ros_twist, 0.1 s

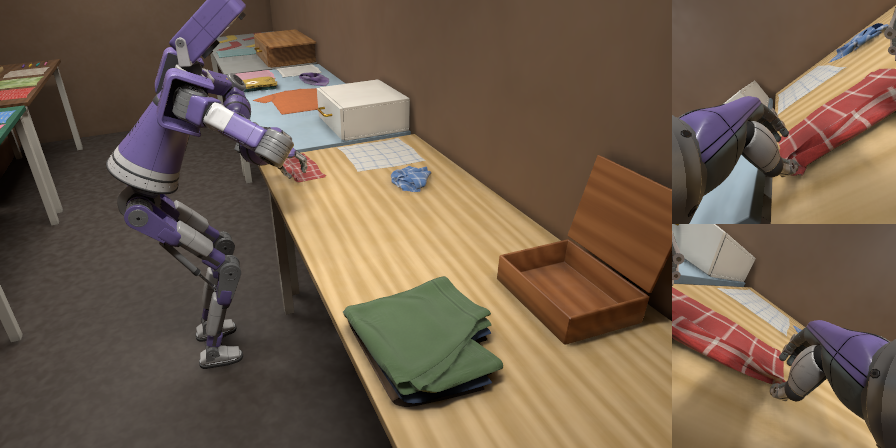R 406 -101 37, 38 0 -93, 93 0 38, 41, tips 15 19 125, 21 75 125, 4 74 125, -13 75 122. L 407 119 36, 38 0 -93, -93 1 -38, 41, tips 15 -19 125, 21 -75 125, 4 -74 125, -12 -75 122. Base. Camera 44 -1892 820, 24 84 -49, 95 -30 -5

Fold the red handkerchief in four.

right_twist: {linear: {x: 0.035, y: -0.010, z: 0.037}, angular: {x: 0.00, y: 0.18, z: 0.17}}
right_gripper: {position: 0.041}
right_thumb: {thumb_x: 0.000, thumb_y: 0.000, thumb_z: 0.000}
right_index: {index_x: 0.000, index_y: 0.000, index_z: 0.000}
right_middle: {middle_x: 0.000, middle_y: 0.000, middle_z: 0.000}
right_ring: {ring_x: 0.000, ring_y: 0.000, ring_z: 0.000}
left_twist: {linear: {x: 0.032, y: 0.014, z: 0.039}, angular: {x: -0.01, y: 0.18, z: 0.00}}
left_gripper: {position: 0.041}
left_thumb: {thumb_x: 0.000, thumb_y: 0.000, thumb_z: 0.000}
left_index: {index_x: 0.000, index_y: 0.000, index_z: 0.000}
left_middle: {middle_x: 0.000, middle_y: 0.000, middle_z: 0.000}
left_ring: {ring_x: 0.000, ring_y: 0.000, ring_z: 0.000}
cmd_vel: {linear: {x: 0.000, y: 0.000}, angular: {z: 0.00}}
